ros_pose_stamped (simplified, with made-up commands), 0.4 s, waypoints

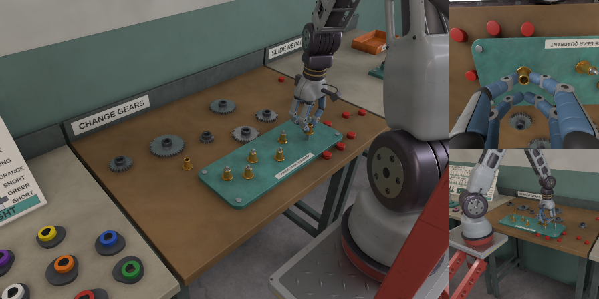R 637 -223 65, 1 0 -100, -2 100 0, 13, tips 18 -14 147, 18 15 147, -18 6 144, -18 -8 144. Base. Camera 169 477 608, 60 -50 -62, -64 -76 0
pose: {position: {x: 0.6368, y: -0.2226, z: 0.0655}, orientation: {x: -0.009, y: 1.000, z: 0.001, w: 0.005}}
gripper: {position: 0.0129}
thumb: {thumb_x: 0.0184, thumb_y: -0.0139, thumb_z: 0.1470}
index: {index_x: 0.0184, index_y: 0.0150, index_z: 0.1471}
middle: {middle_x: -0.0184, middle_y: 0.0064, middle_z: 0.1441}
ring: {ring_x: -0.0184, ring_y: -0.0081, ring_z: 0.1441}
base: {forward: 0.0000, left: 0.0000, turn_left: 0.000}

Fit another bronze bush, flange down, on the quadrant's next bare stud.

pose: {position: {x: 0.6362, y: -0.2225, z: 0.0437}, orientation: {x: -0.009, y: 1.000, z: 0.001, w: 0.005}}
gripper: {position: 0.0006}
thumb: {thumb_x: 0.0184, thumb_y: -0.0066, thumb_z: 0.1443}
index: {index_x: 0.0184, index_y: 0.0047, index_z: 0.1431}
middle: {middle_x: -0.0184, middle_y: 0.0052, middle_z: 0.1436}
ring: {ring_x: -0.0184, ring_y: -0.0073, ring_z: 0.1434}
base: {forward: 0.0000, left: 0.0001, turn_left: 0.000}
